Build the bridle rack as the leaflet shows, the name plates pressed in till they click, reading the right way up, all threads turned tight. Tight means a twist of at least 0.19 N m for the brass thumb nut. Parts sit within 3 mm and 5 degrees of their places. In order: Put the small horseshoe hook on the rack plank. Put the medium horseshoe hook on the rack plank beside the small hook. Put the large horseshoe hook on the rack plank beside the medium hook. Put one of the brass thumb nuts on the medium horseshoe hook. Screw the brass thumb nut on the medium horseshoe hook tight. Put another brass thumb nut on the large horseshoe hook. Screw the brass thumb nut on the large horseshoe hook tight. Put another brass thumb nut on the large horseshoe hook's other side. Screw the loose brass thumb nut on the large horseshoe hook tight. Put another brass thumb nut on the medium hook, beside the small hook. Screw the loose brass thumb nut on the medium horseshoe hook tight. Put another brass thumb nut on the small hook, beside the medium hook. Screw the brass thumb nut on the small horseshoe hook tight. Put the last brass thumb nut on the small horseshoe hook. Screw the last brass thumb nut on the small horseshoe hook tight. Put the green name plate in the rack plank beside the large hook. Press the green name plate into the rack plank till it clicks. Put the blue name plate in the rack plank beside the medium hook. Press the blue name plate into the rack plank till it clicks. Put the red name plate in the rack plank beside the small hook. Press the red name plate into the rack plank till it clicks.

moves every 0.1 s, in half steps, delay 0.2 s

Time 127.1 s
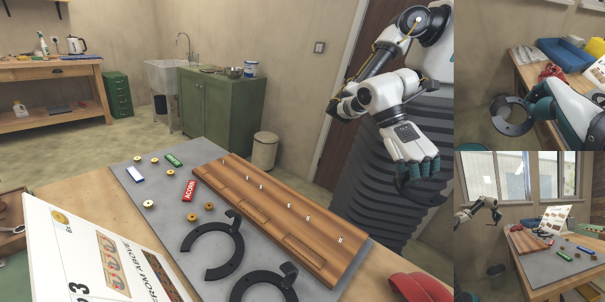C530 R619571353547588498497500400000t515552620i522555624m504545623r488555621l473545608e617562448

R464498498502558504500
R456496496502566504500r500493497
R456496494502570504500
R454498494502570504500
R456498494502570502500r500493496l507505501
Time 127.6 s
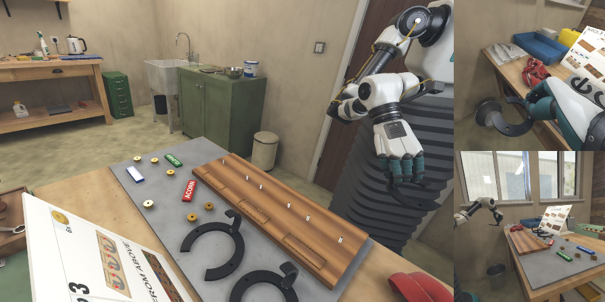C530 R612572351542589483463500407000t515552620i522555624m504544623r488555621l473545608e621565452

R456500494504570502500
R456498492504570502500
R456498492504570504500t509533476
R456496492504570504500
R456498492504572502500
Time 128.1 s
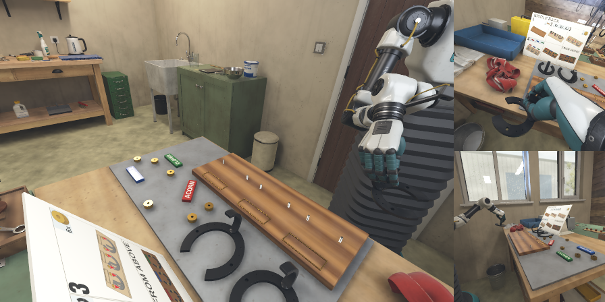C530 R600572349526590466419501441000t515552620i522555624m504544623r488554620l472545608e634569445

R456498490504572502500m501490494
R456498490504570502500
R456496490504570500500
R456496490504570500500
R456496490504570500500
